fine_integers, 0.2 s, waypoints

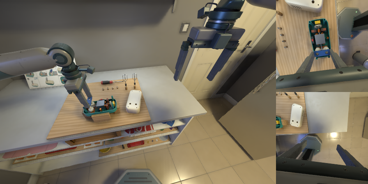R 451 -224 1194, 0 0 -100, 0 -100 0, 128. L 482 281 1011, 0 0 -100, -98 -20 0, 65. Base. Camera 138 0 1406, 73 0 -69, 0 -100 0
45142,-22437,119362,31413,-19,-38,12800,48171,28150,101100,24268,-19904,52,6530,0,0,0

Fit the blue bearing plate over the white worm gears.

45135,-22425,119366,31415,-18,-23,12800,48176,28174,100062,24267,-19904,54,5530,0,1,2
